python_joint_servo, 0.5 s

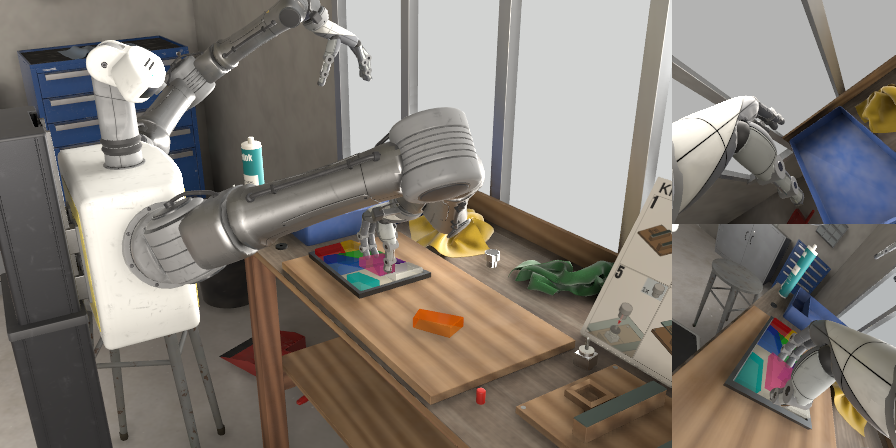R joints 108 65 -121 115 -24 27 105, 495 -76 72, -1 9 -100, -2 100 9, 43, tips 13 20 134, 26 80 135, 7 78 136, -11 47 60. L joints 81 76 -40 100 80 -93 41, 663 380 332, 0 0 -100, -100 0 0, 104, tips 9 10 133, 25 -112 135, 6 -113 135, -11 -113 131. Torso joints 531. Camera -117 -1180 688, 39 83 -39, 90 -44 -4
right.servo_j([1.884, 1.137, -2.109, 2.004, -0.415, 0.474, 1.836])
right.gripper.move(0.043)
right.move_thumb(0.013, 0.020, 0.134)
right.move_index(0.026, 0.080, 0.135)
right.move_middle(0.007, 0.078, 0.136)
right.move_ring(-0.011, 0.047, 0.060)
left.servo_j([1.411, 1.324, -0.702, 1.745, 1.405, -1.627, 0.716])
left.gripper.move(0.104)
left.move_thumb(0.009, 0.010, 0.133)
left.move_index(0.025, -0.112, 0.135)
left.move_middle(0.006, -0.113, 0.135)
left.move_ring(-0.011, -0.113, 0.131)
torso.move(0.531)

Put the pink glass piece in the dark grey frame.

right.servo_j([1.866, 1.134, -2.109, 2.004, -0.420, 0.462, 1.826])
right.gripper.move(0.028)
right.move_thumb(0.014, 0.041, 0.130)
right.move_index(0.025, 0.068, 0.133)
right.move_middle(0.007, 0.068, 0.133)
